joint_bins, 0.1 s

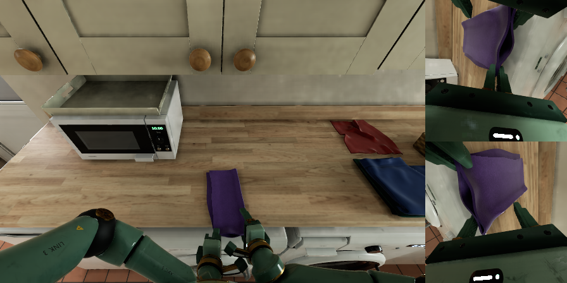R joints 17 36 -85 107 -17 -74 28, 329 -107 940, 80 16 -58, 59 1 81, 74. L joints 43 7 -123 94 16 -108 68, 294 -13 929, 81 -14 -58, -58 -1 -81, 6. Torso joints 544. Base. Head 0 46. Camera 99 0 1584, 70 0 -72, 0 -100 0

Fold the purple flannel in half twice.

127 129 128 131 129 126 127 160 128 128 128 128 128 128 128 15 128 128 128 128 128 128
